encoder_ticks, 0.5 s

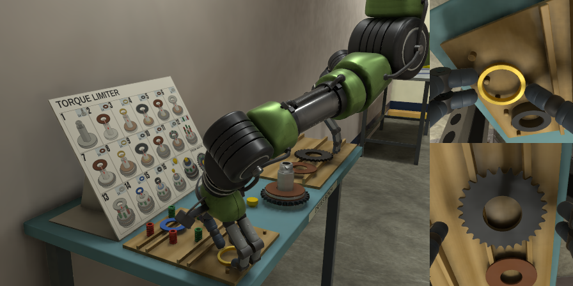R joints -33 -29 108 -30 -50 -129, 302 -126 59, 0 0 -100, -100 6 0, 116, tips 0 -67 145, 12 66 147, -12 66 146. L joints 63 -2 77 40 -89 87, 281 462 14, -9 -17 -98, 88 -47 0, 44, tips 0 31 130, 12 -30 130, -12 -30 130. Torso joints 838. Base. Camera 14 1018 392, 46 -85 -28, -88 -47 0
1670,1718,3279,1701,1485,577,116,0,-67,145,12,66,147,-12,66,146,2767,2030,2929,2501,1041,3037,44,0,31,130,12,-30,130,-12,-30,130,838,0,0,2048

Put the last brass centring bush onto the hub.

1670,1719,3278,1702,1484,576,116,0,-67,145,12,66,147,-12,66,146,2767,2031,2924,2501,1043,3035,28,0,27,130,12,-26,131,-12,-22,131,838,0,0,2048
